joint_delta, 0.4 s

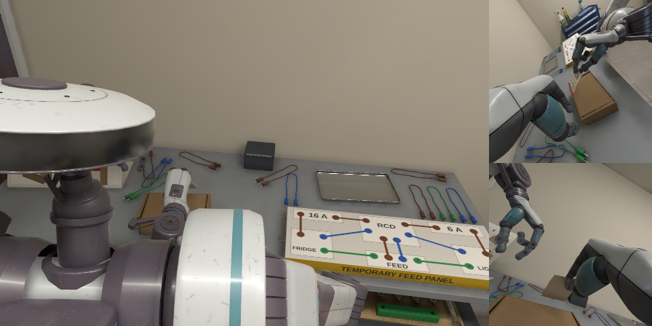R joints 60 33 -67 126 -43 -82 84, 687 -21 1030, 84 2 -54, 54 -17 83, 0, tips 22 49 152, 25 65 154, 9 56 78. L joints 96 43 -67 86 105 -75 -50, 763 146 1041, 0 -1 -100, -4 100 -1, 13, tips 21 -34 153, 23 -82 155, 8 -54 93. Torso joints 483. Base. Camera -283 -206 1711, 85 -1 -53, 1 -100 3

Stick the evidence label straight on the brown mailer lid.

R500500500501501500500500t502507498i501495498m500500500 L500501500502499501502501t500500500i500500500m500500501
